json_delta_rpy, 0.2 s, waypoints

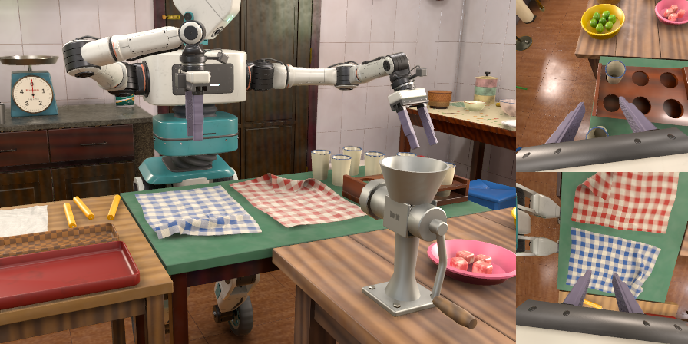R 451 -123 962, 0 0 -100, 100 0 0, 50. L 537 566 902, 46 13 -88, 26 -96 -1, 81. Base. Camera 1796 -519 1240, -89 38 -26, 39 92 1

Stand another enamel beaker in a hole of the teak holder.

{"right": {"position": {"x": -0.2, "y": 0.0, "z": 0.1}, "rotation": {"roll": -0.1, "pitch": -0.1, "yaw": 0.0}}, "left": {"position": {"x": -45.4, "y": 4.2, "z": -8.9}, "rotation": {"roll": -0.6, "pitch": 0.3, "yaw": -4.0}}}
